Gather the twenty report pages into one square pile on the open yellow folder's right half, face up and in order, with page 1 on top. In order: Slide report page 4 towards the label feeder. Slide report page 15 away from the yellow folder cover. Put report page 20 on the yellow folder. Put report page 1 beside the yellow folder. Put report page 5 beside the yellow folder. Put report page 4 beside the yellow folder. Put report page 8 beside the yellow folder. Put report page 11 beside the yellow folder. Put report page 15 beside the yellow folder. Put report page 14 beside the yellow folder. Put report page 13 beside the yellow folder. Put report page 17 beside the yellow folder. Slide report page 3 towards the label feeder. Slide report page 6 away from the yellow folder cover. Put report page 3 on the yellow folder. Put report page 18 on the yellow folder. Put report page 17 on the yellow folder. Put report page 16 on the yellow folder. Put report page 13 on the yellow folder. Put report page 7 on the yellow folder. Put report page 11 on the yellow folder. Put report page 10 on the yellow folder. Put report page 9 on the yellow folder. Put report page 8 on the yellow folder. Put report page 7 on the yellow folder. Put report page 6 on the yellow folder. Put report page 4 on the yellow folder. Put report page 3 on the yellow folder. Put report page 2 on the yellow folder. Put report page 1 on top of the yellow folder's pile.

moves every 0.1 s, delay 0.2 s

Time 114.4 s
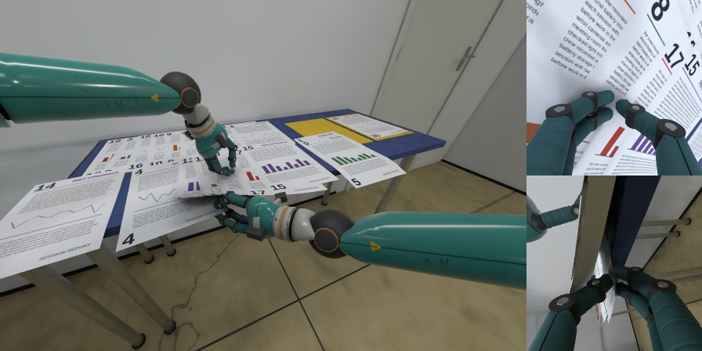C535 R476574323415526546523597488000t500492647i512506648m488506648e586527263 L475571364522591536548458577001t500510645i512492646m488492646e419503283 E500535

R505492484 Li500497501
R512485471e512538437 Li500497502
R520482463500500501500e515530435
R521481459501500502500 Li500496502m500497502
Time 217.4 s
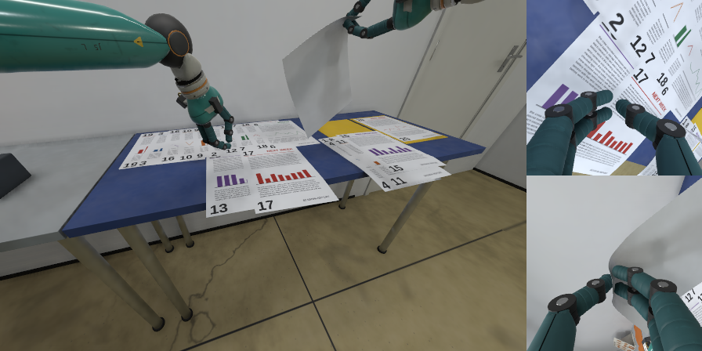C535 R552487389439517577511598486000t500492647i512506648m488506648e614476273 L474552367522591536547458577003t500510645i512490647m488490647e417494286 E500535

B512462510
B512462511
B512463510
B511463510
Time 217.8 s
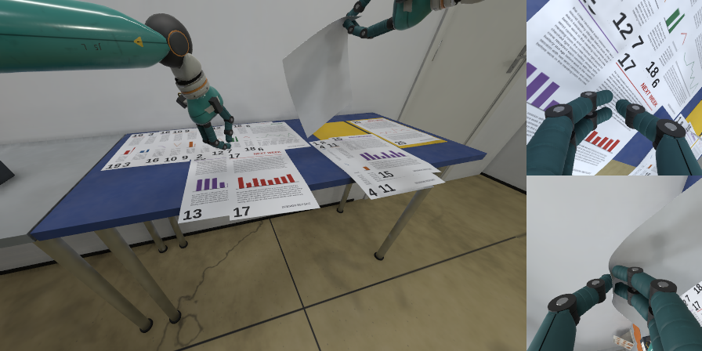C535 R552487389439517577511598486000t500492647i512506648m488506648e614476273 L474552367522591536548458577003t500510645i512490647m488490647e416495286 E500535

B511464510
B511465509
B510467508
B510469508
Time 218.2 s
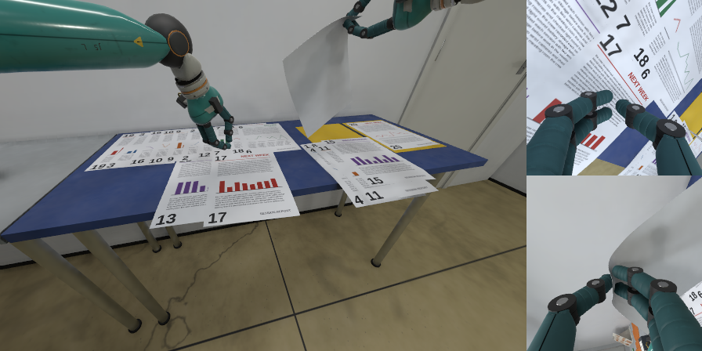C535 R552487389439517577511598486000t500492647i512506648m488506648e614476274 L474552367522591536548458577003t500510645i512490647m488490647e417495286 E500535

B509471508
B509472508
B508474507
B507476507
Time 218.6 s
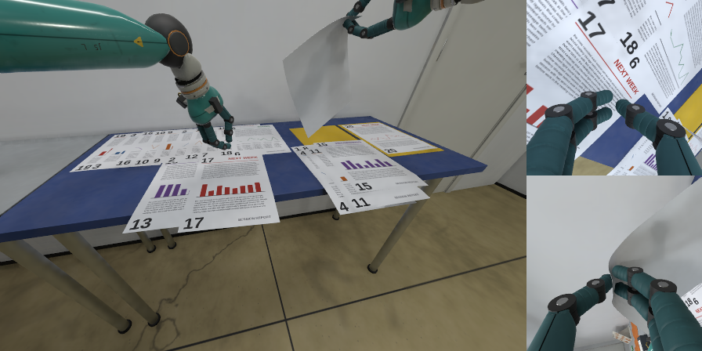C535 R552487389439517577511598486000t500492647i512506648m488506648e614476273 L474552367522591536548458577003t500510645i512490647m488490647e416494286 E500535

B507478506
B506480505
B505483504
B504486504
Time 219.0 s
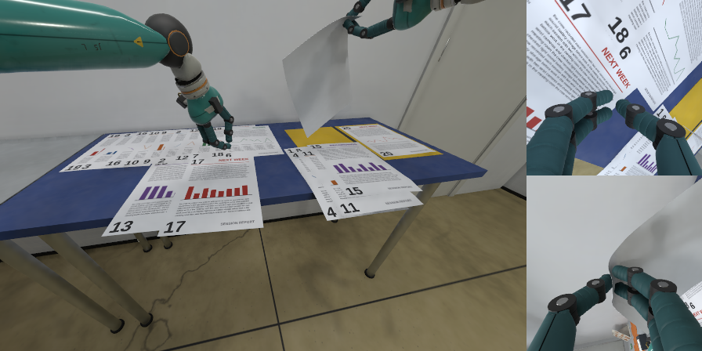C535 R552487389439517577511598486000t500492647i512506648m488506648e614476274 L474552367522591536548458577003t500510645i512490647m488490647e417495286 E500535

B504489503
B503491502
B502494502
B501497501
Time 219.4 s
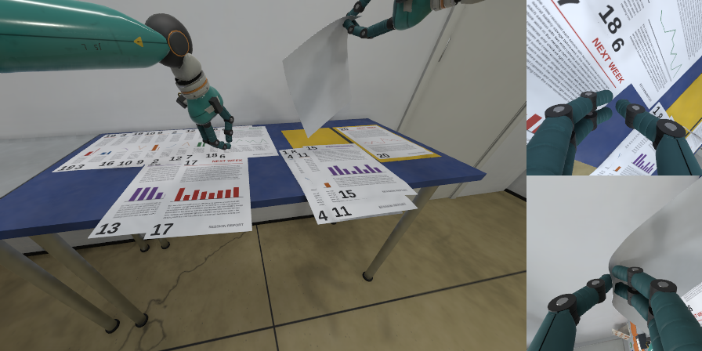C535 R552487389439517577511598486000t500492647i512506648m488506648e614476274 L474552367522591536548458577003t500510645i512490647m488490647e416495286 E500535

hold
hold
hold
hold
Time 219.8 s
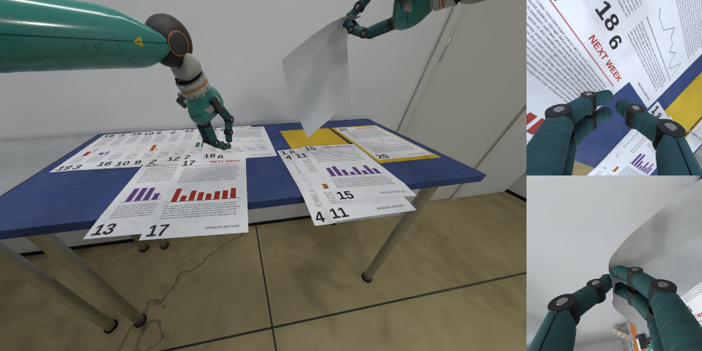C535 R552487389439517577511598486000t500492647i512506648m488506648e614476273 L474552367522591536548458577003t500510645i512490647m488490647e417494286 E500535

hold
hold
R494502502500499500500
R488506503
R490514500500499500500
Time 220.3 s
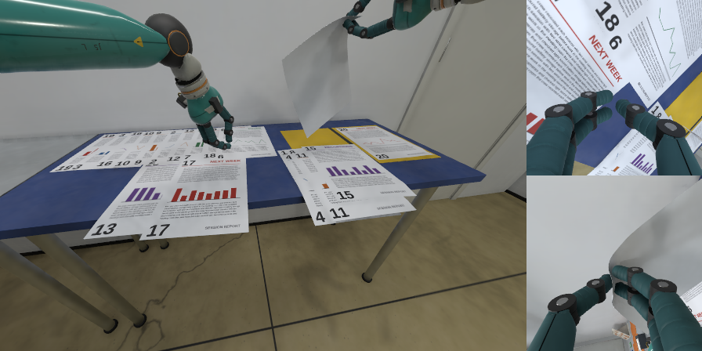C535 R552487389438517577511598486000t500492647i512506648m488506648e614476273 L474552367522591536548458577003t500510645i512490647m488490647e417495286 E500535

R498520495499499499500
R508528486498499498500
R517532479497500497500
R524534473495500496500
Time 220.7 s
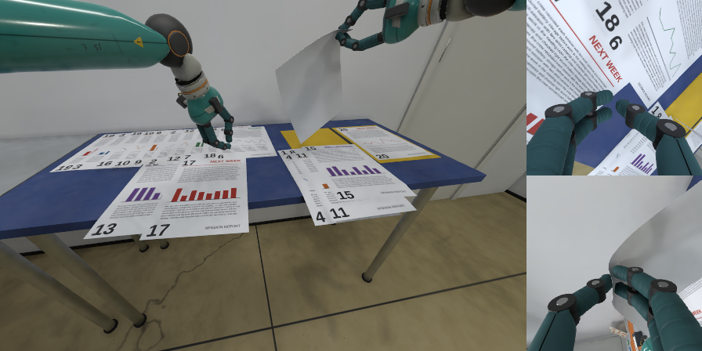C535 R549494388437519576512598486000t500492647i512506648m488506648e613479274 L474552367522591536547458577003t500510645i512490647m488490647e417494286 E500535

R526531470494500495500
R527531470494500495500
R527532470494499495500
R527532470494499495500
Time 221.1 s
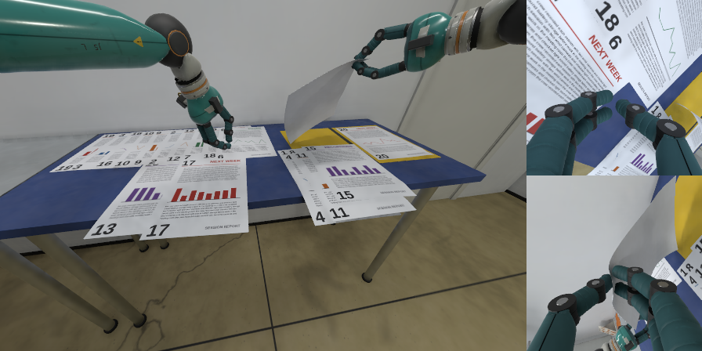C535 R560508376439528574518596478000t500492647i512506648m488506648e622481265 L474552367522591536547458577003t500510645i512490647m488490647e417495286 E500535

R527532471494500495500
R526533471493500495500
R524536472493500495500
R523538474494500495500
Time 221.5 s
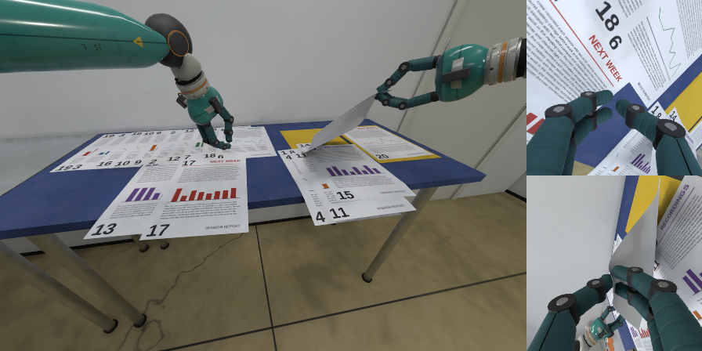C535 R572523362442540571525592469000t500492647i512506648m488506648e630481254 L474552367522591536547458577003t500510645i512490647m488490647e417495286 E500535

R523539477494499495500
R521541479493499494500
R519543480492500494500
R516542483492500494500
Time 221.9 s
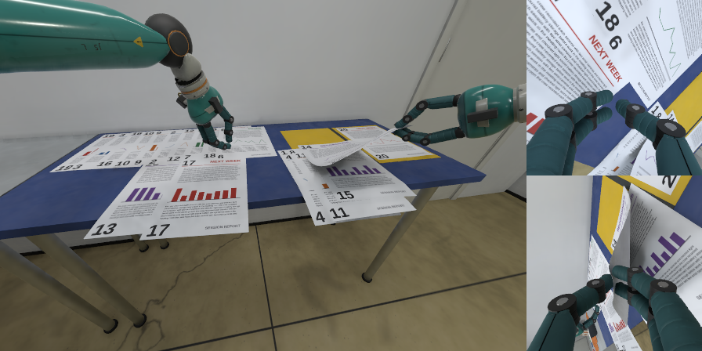C535 R583540351445551566532586461000t500492647i512506648m488506648e633483245 L474552367522591536547458577003t500510645i512490647m488490647e417495286 E500535

R514540486493500494500
R512536488494500494500
R510530490494500495500
R505517495496500497500
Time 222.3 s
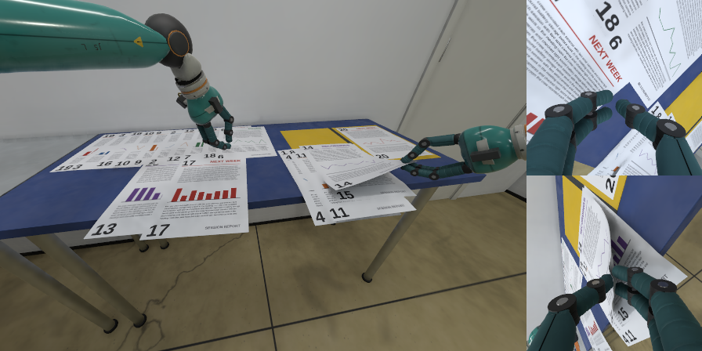C535 R589559344450562560540578452000t500492647i512506648m488506648e633487244 L474552367522591536548458577003t500510645i512490647m488490647e417494286 E500535

R502505499
hold
hold
R501502498
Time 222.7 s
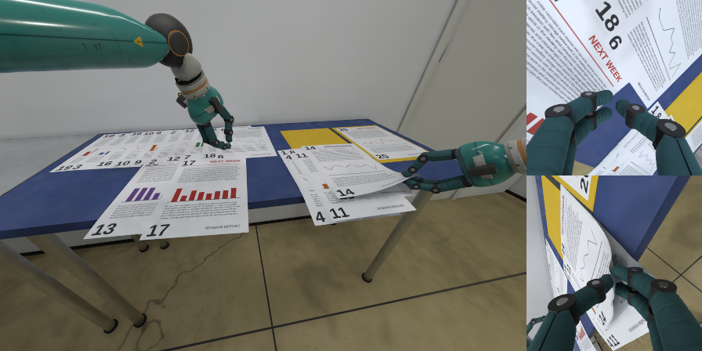C535 R592565342452567557543574449000t500492647i512506648m488506648e633488245 L474552367522591536548458577003t500510645i512490647m488490647e417494286 E500535

R501503497m500495498
Rt500503498i500498498m500498498
Rt500497499i500504499m500504499
Rt500493499i500508499m500508499
Rt500492499i500509499m500508499
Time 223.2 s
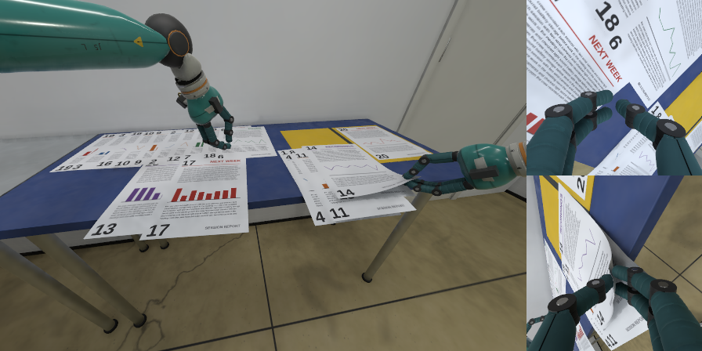C535 R592566341452567557543574449000t500492647i512506648m488506648e633489244 L474552367522591536548458577003t500510645i512490647m488490647e417495286 E500535

Ri500506500
Rt500498500
hold
R502500497
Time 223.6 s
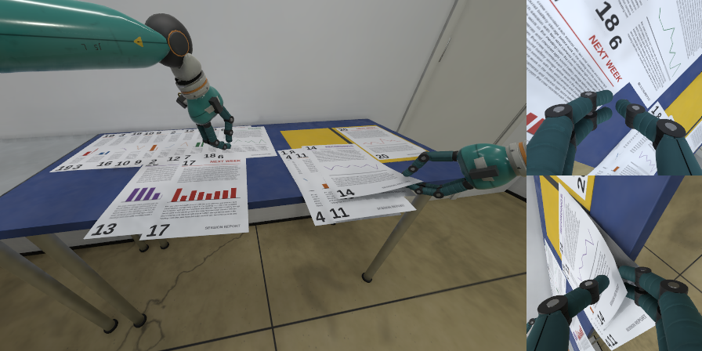C535 R592566341452567557543574449012t500485645i512514646m488514646e633489244 L474552367522591536548458577003t500510645i512490647m488490647e417495286 E500535

R512498486
R521496474501500501500t500497500i500503500m500502500
R524490470503499503500
R523482472505498504500t500498500e512493465
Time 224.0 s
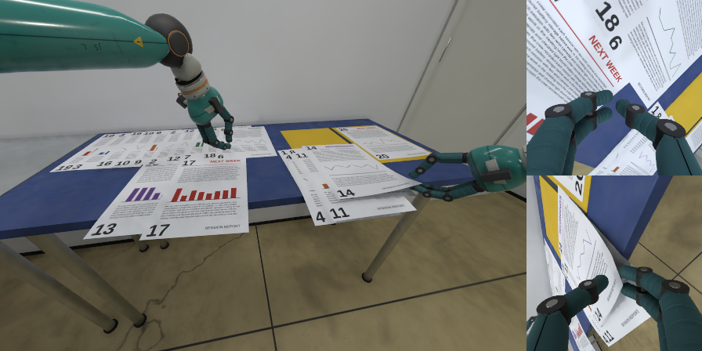C535 R595565337452567557543574449013t500484646i512514646m488515646e634488241 L474552367522591536547458577003t500510645i512490647m488490647e417494286 E500535

R522475475507498506500e510493464
R518474478508498507500
R511483486506498504500
R503495496502499502500
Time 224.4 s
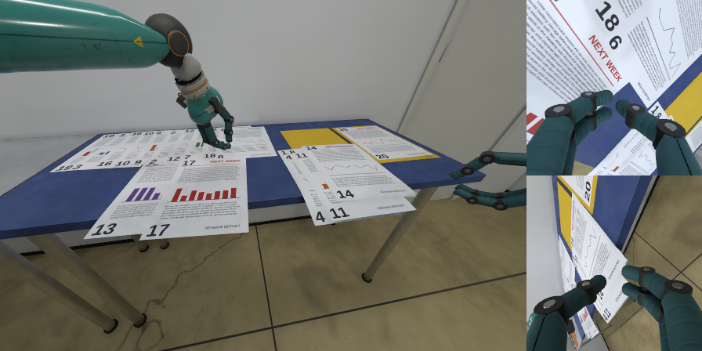C535 R605557325447558561538581456018t500482646i512517646m488516646e639485226 L474552367522591536547458577003t500510645i512490647m488490647e417495286 E500535

R500500501
hold
hold
B499503497
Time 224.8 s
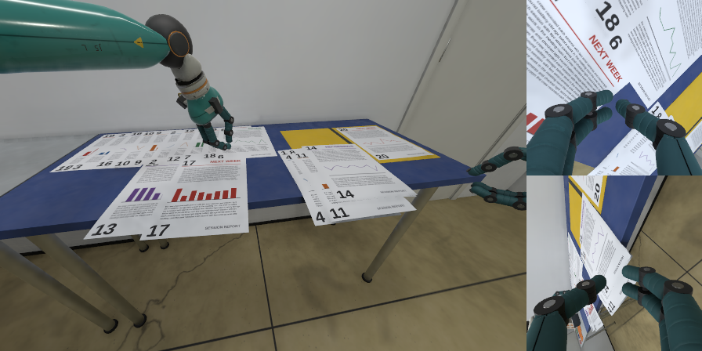C535 R607554323444554563536584459018t500482646i512517646m488517646e640485221 L474552367522591536548458577003t500510645i512490647m488490647e417495286 E500535

B496509493
B494515489
B492521484
B491526480
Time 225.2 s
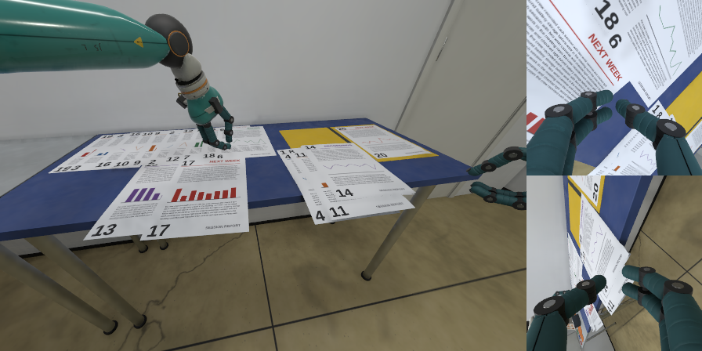C535 R607554323444554562536584459018t500482646i512517646m488517646e641485221 L474552367522591536548458577003t500510645i512490647m488490647e417494286 E500535

B489530477
B488533475
B488534474
B488534474
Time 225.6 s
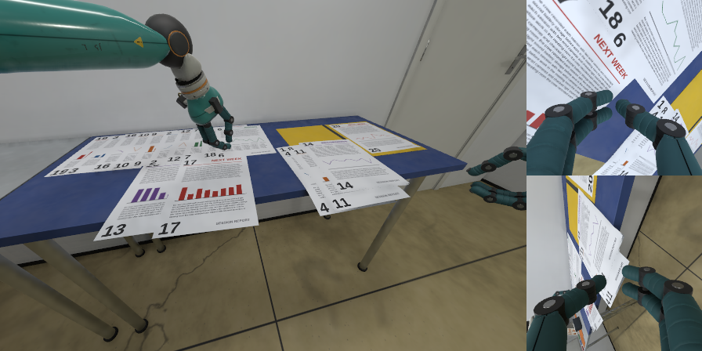C535 R607554323444554563536584459018t500482646i512517646m488517646e642485223 L474552367522591536548458577003t500510645i512490647m488490647e418494286 E500535

B488533475
B488531476
B489529478
B491525480
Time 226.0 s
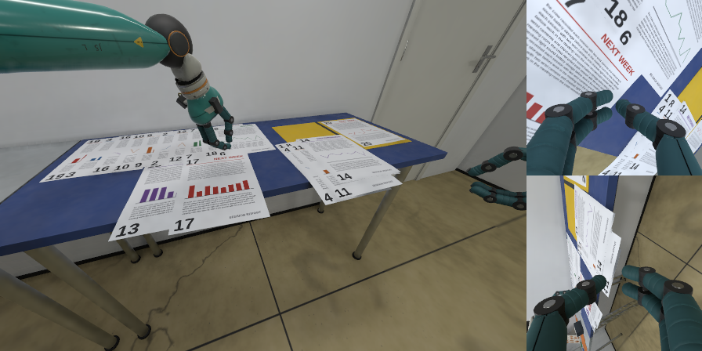C535 R607554323444554563536584459018t500482646i512517646m488517646e642485223 L474552367522591536547458577003t500510645i512490647m488490647e418495286 E500535

B493520484
B494514489
B496508494
hold
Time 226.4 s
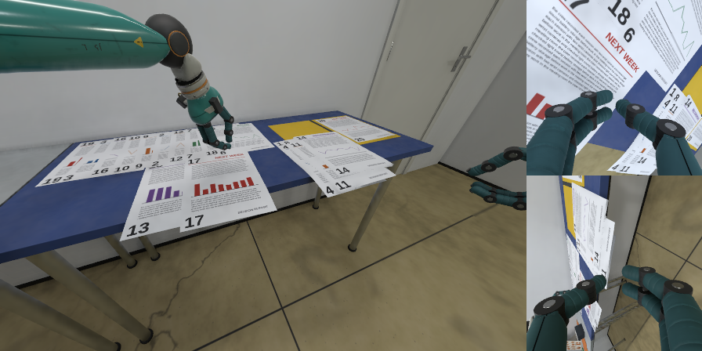C535 R607553323444554563536584459018t500482646i512517646m488517646e641485222 L474552367522591536547458577003t500510645i512490647m488490647e418495286 E500535

hold
hold
hold
hold
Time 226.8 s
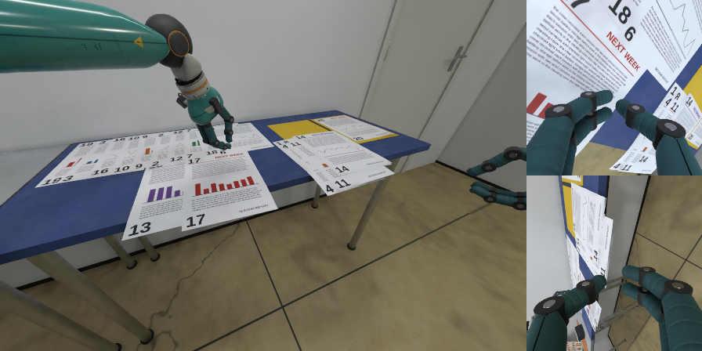C535 R607554323444554563536584459018t500482646i512517646m488517646e640485221 L474552367522591536548458577003t500510645i512490647m488490647e417495286 E500535

hold
hold
R479509496501499501500
R457518492503497503500
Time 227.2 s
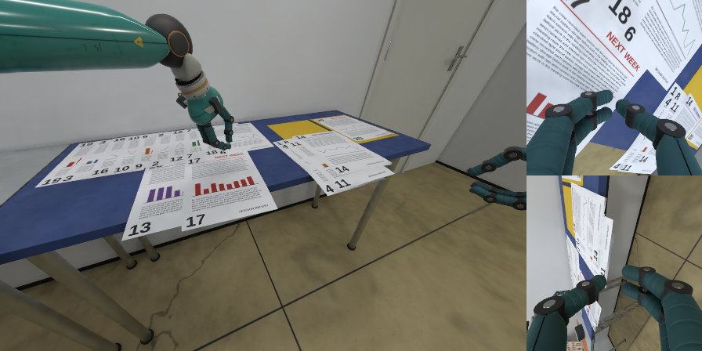C535 R607554323444554563536584459018t500482646i512517646m488517646e640485221 L474552367522591536548458577003t500510645i512490647m488490647e417495286 E500535

R449521490503497504500
R450519491503497503500
R450520491503496503500
R450520491503496503500
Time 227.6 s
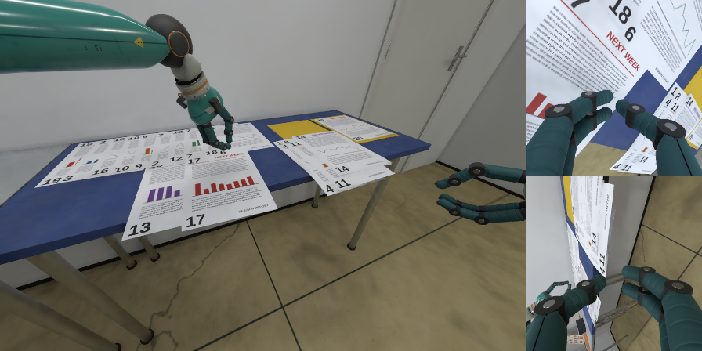C535 R589561319440550562534587464018t500482646i512517646m488517646e639492220 L474552367522591536548458577003t500510645i512490647m488490647e417495286 E500535

R449520490503497503500
R450520491503497504500
R450520491503497504500
R450521490502497503500
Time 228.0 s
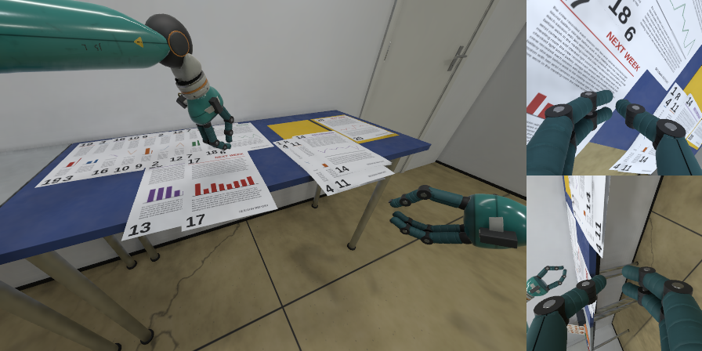C535 R566569315434543561531590470018t500482646i512517646m488517646e634505220 L474552367522591536548458577003t500510645i512490647m488490647e417495286 E500535

R450520490502497503500
R451520491503497503500 L501502500
R450520491503496503500 L508515497
R449521490503496503500 L515529495
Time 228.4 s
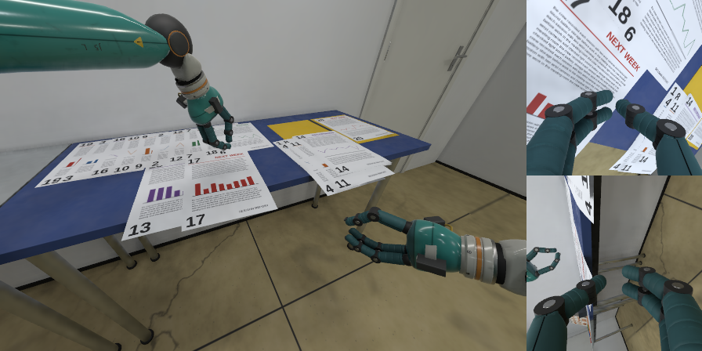C535 R544578311429537560528593475018t500482646i512517646m488517646e625519221 L474552367522591536547458577003t500510645i512490647m488490647e417495286 E500535

R450521491503497503500 L515537495
R451520491503497503500 L510535497
R451519493502497503500e460525500 L505527498
R452519498502497503500e458522505 L502515500
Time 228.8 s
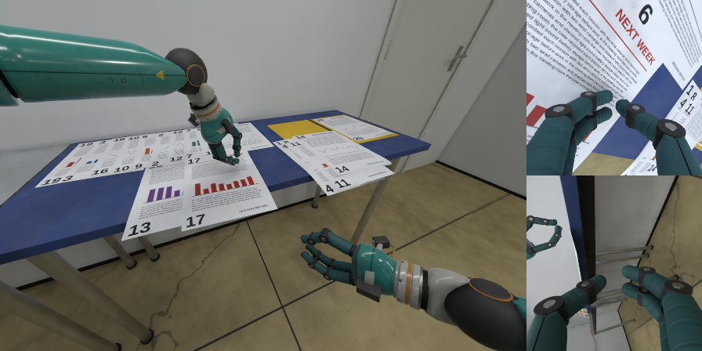C535 R521586307424530557524595481018t500482646i512517646m488517646e610534220 L479565365522591536548458577003t500510645i512490647m488490647e421500285 E500535

R456516512 L500507501
R459514524 L500505499
R466509533500500500500 Lm500499500
R472505537
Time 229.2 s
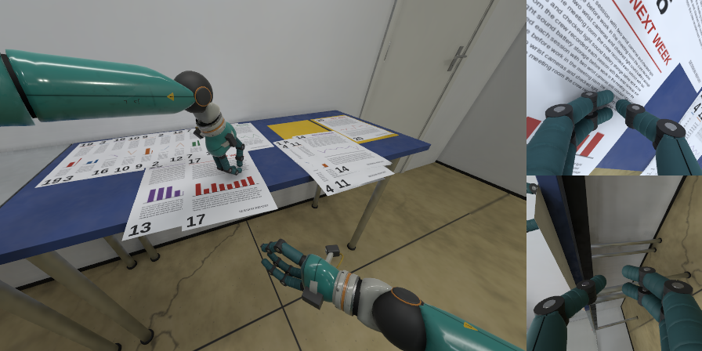C535 R500594310421526556521597485018t500482646i512517646m488517646e591545223 L480571365522591536548458577002t500510645i512491646m488491646e425503285 E500535

R477501539
R481496538 Li500498501m500498501
R489478524
R497460509 Li500497501m500497501
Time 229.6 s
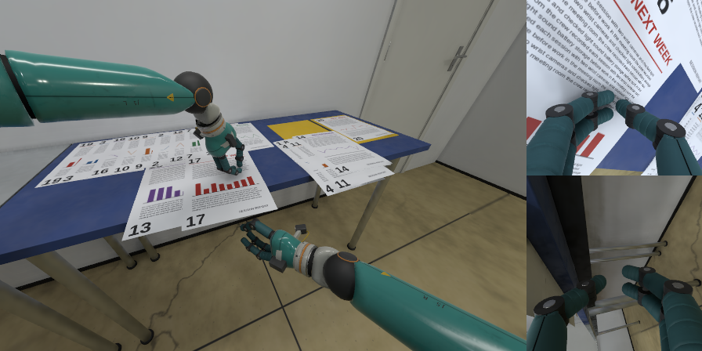C535 R488596326421525555521597485018t500482646i512517646m488517646e574546237 L480571365522591536548458577001t500510645i512492646m488492646e425503284 E500535

R501454501 Li500497502
R499457499
R495471498 Li500496502m500497501
R492488495
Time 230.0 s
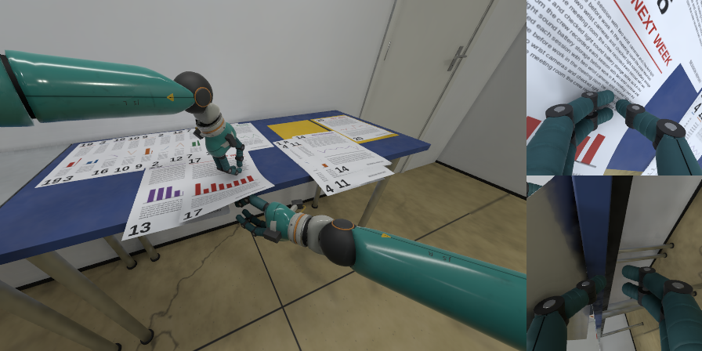C535 R486579330421526556521596485018t500482646i512517646m488517646e582539248 L480571365522591536548458577002t500510645i512492646m488491646e424503284 E500535

R487497492 Lm500497502
R482499491
R482500492 Li500495502
R486501493
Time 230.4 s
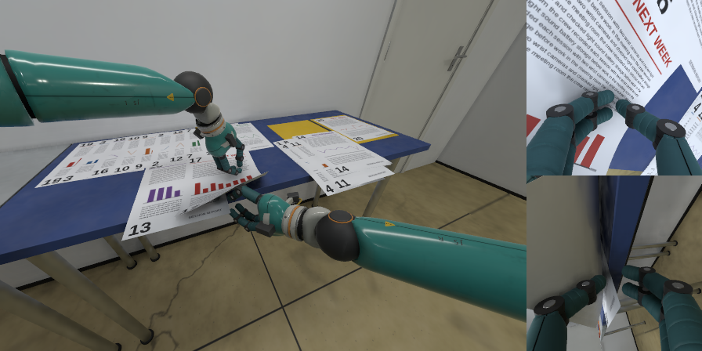C535 R482574327421526555521596484018t500482646i512517646m488517646e587534254 L480571365522591536548458577002t500510645i512492646m488491646e425503284 E500535

R493501496 Lm500496501
hold
hold
hold
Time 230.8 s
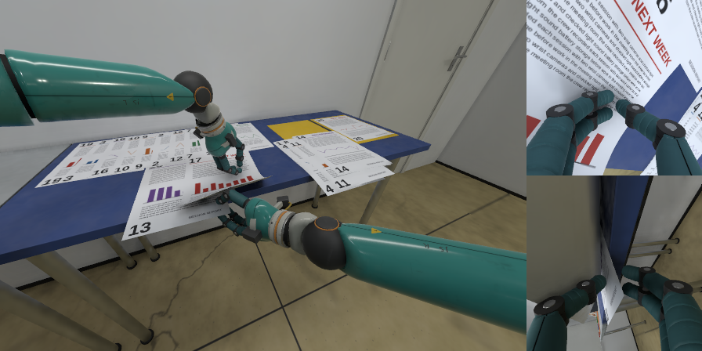C535 R477574324421526555521596485018t500482646i512517646m488517646e584535254 L480571365522591536548458577002t500510645i512491647m488491647e425503284 E500535

Rt500504500i500496500m500496500 Li500495502
Rt500505500i500495500 Li500494502
Rt500505500m500496500
Rt500505500i500495500m500495500
Rt500505500i500495500
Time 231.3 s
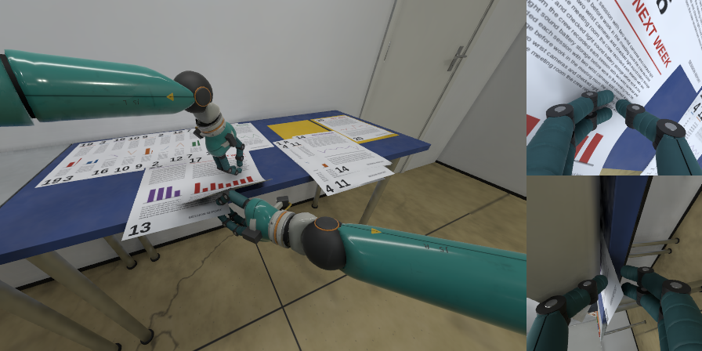C535 R477574324421526555521596485013t500485646i512515647m488514646e584535254 L480571365522591536548458577002t500510645i512491647m488491646e425503284 E500535

Rt500505500i500495500m500495500
Rt500505500i500495500m500495500
Rt500505500i500495500m500495500
Rt500505500i500495500m500495500
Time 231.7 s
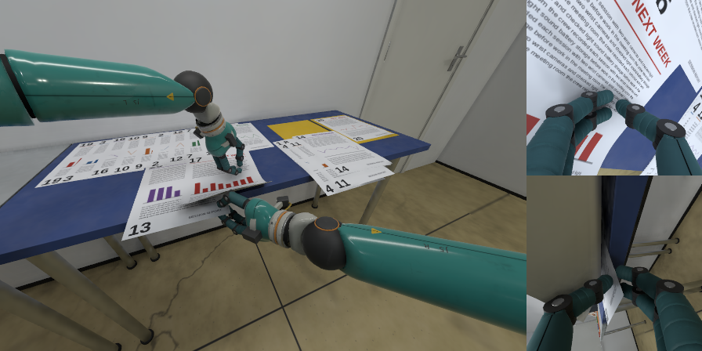C535 R477574324421526555521596485002t500491646i512509647m488510646e584535254 L480571365522591536548458577003t500510645i512491647m488490647e425503284 E500535

Rt500506500i500494500m500494500
Rt500502499i500493499m500493499
Rt500506497i500495498m500495498
R501499498t500509496i500494497m500494497 Li500494502
